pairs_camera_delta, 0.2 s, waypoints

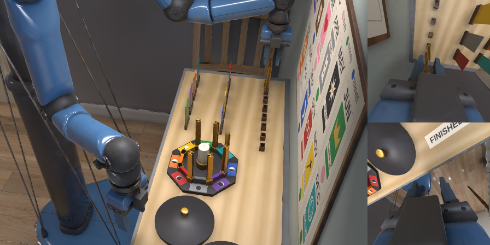R -127 227 1028, 1 72 69, -50 60 -63, 54. L 294 -208 1416, 0 73 69, -98 -13 13, 28. Base. Camera 989, 0 -72 -69

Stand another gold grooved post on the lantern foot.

R: position x=+0 y=+1 z=+0 | L: position x=+2 y=+3 z=+7 rotation rx=+0.2 ry=+0.1 rz=-0.4 | base forward=+0 left=+0 turn_left=+0.0
